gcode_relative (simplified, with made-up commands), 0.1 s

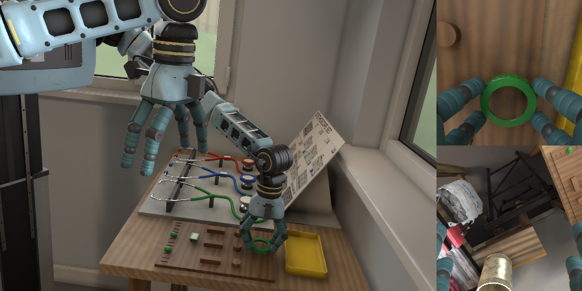R 536 -70 334, 0 0 -100, 0 100 0, 112, tips 19 -66 131, 19 66 131, -19 66 131, -19 -66 131. L 572 264 23, 0 0 -100, 88 47 0, 42, tips 19 29 131, 19 -30 131, -19 -31 131, -19 29 131. Base. Camera 868 -474 522, -49 81 -31, 83 54 9

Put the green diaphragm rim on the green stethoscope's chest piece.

T2 G91 G1 X-10.6 Y13.2 Z10.6 A0.0 B0.0 C0.0 S38.8
